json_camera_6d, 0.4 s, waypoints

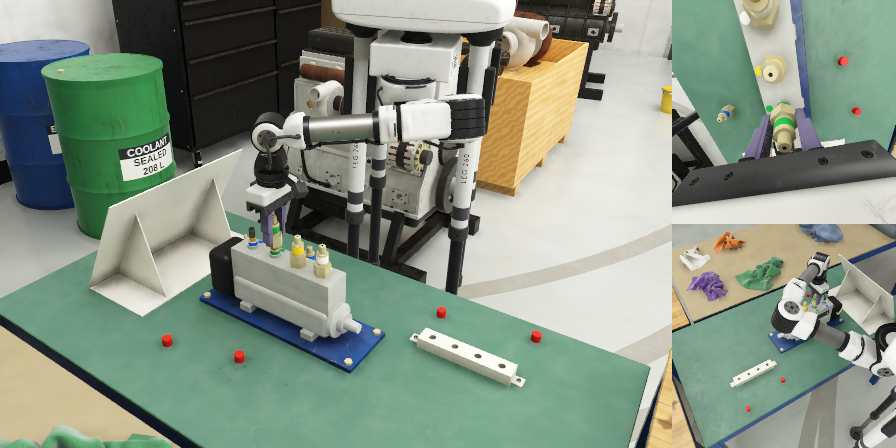R -130 21 1196, -2 87 49, -52 41 -75, 32. Base. Camera 809, 1 -87 -48
{"arm": {"position": [-0.130, 0.021, 1.196], "rotation": [0.852, 0.270, -0.450, -0.524, 0.409, -0.747], "gripper": 0.032}, "base": [0.000, 0.000, 0.000]}

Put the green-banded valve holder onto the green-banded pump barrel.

{"arm": {"position": [-0.130, 0.028, 1.201], "rotation": [0.813, 0.298, -0.501, -0.582, 0.389, -0.714], "gripper": 0.000}, "base": [0.000, 0.000, 0.000]}
